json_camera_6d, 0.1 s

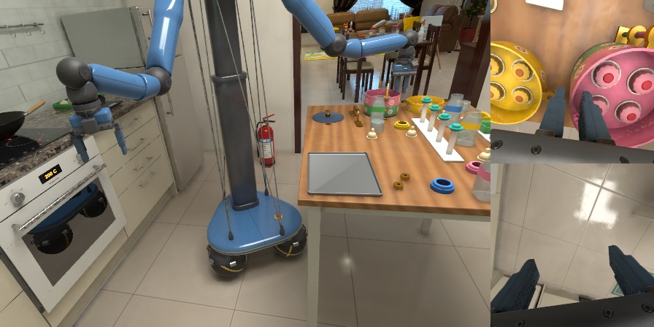R -401 -29 803, 10 87 48, 95 -23 21, 94. L 736 -347 1333, 10 87 48, -97 -2 24, 22. Base. Camera 519, -10 -87 -48
{"right": {"position": [-0.401, -0.029, 0.803], "rotation": [-0.291, -0.435, 0.852, 0.951, -0.226, 0.209], "gripper": 0.094}, "left": {"position": [0.736, -0.347, 1.333], "rotation": [-0.218, 0.492, -0.843, -0.971, -0.021, 0.239], "gripper": 0.022}, "base": [0.000, 0.000, 0.000]}

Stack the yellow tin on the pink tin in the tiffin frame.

{"right": {"position": [-0.401, -0.029, 0.803], "rotation": [-0.291, -0.435, 0.852, 0.951, -0.226, 0.209], "gripper": 0.094}, "left": {"position": [0.733, -0.367, 1.321], "rotation": [-0.218, 0.491, -0.843, -0.971, -0.023, 0.238], "gripper": 0.022}, "base": [0.000, 0.000, 0.000]}
